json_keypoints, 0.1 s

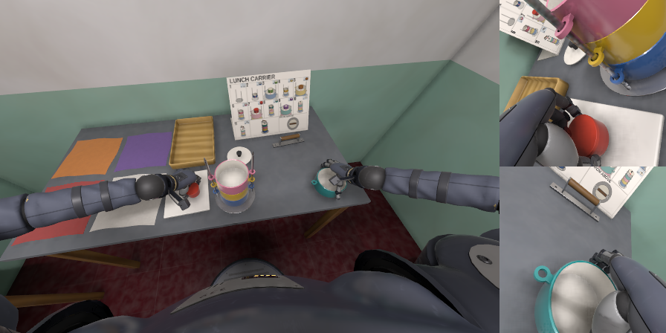R 428 -401 40, 0 0 -100, 100 -3 0, 96, tips 15 -32 111, 21 123 112, 4 124 114, -13 124 111, -29 119 91. L 472 173 51, 9 11 -99, -77 64 0, 33, tips 15 -14 124, 15 -80 125, 6 -44 65, -10 -41 59, -22 -41 53. Base. Head -9 54. Camera 122 -10 656, 58 -9 -81, -15 -99 0
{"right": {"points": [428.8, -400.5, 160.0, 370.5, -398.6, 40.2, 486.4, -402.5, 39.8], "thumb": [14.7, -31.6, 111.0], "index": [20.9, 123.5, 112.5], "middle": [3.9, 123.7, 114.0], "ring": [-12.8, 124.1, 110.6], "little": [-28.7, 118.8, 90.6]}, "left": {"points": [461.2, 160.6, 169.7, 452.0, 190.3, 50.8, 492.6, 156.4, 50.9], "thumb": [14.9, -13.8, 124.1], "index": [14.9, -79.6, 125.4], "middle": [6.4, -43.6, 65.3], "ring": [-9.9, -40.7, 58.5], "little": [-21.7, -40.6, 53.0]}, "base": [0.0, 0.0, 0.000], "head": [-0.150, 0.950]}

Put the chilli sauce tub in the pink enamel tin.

{"right": {"points": [429.2, -400.9, 158.8, 371.6, -398.9, 38.7, 487.6, -402.8, 39.0], "thumb": [14.7, -29.1, 112.3], "index": [21.4, 124.0, 111.9], "middle": [4.0, 123.7, 114.1], "ring": [-13.0, 123.8, 110.0], "little": [-28.7, 119.2, 90.0]}, "left": {"points": [462.3, 159.6, 204.7, 458.5, 184.7, 85.8, 488.0, 160.2, 85.9], "thumb": [14.9, -21.1, 123.5], "index": [15.9, -72.7, 125.0], "middle": [6.4, -43.6, 64.4], "ring": [-10.0, -40.7, 58.3], "little": [-21.3, -40.5, 53.1]}, "head": [-0.150, 0.947]}
